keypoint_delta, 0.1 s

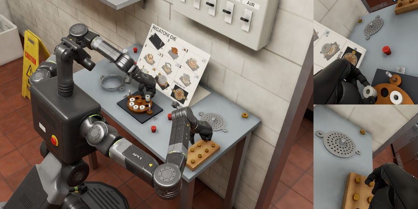R 191 1176 1074, 0 100 0, 91 0 41, 37, tips 15 11 124, 15 82 126, 6 44 74, -10 40 66, -22 39 60. L -42 1170 1360, 1 100 0, -100 1 -2, 10, tips 15 -27 124, 16 -60 125, 7 -44 64, -10 -41 57, -21 -40 52. Base. Camera 1245, 0 67 74, 100 0 0

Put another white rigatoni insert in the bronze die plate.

R500500500496500498504500501t500499500i500500500m500500500r500500500l500500500 L496505483510500499490501498t503482495i502515495m500499498r500499499l500499499 B500500500
